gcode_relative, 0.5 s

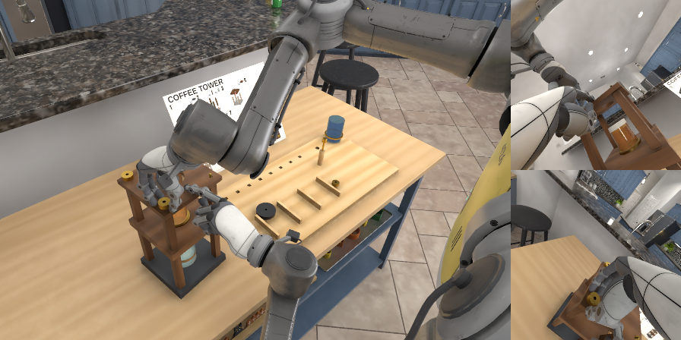R 605 143 321, 0 -1 -100, 100 -2 0, 27, tips 15 29 134, 27 72 135, 7 73 134, -11 43 68. L 569 90 251, 87 6 -49, -49 -4 -87, 0, tips 27 -85 102, 31 -119 131, 5 -44 70, -11 -40 63. Base. Camera 186 463 836, 42 -64 -65, -83 -56 2

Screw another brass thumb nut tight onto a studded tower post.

T1 G91 G1 X2.4 Y0.0 Z0.5 A-0.1 B0.0 C49.3 S17.4
T1 M100 (thumb) 0.9 6.0 0.0
T1 M100 (index) 0.0 -7.9 0.0
T1 M100 (middle) -0.3 -7.6 0.1
T1 M100 (ring) 0.0 -0.1 2.8
T2 G91 G1 X0.2 Y-0.3 Z-0.1
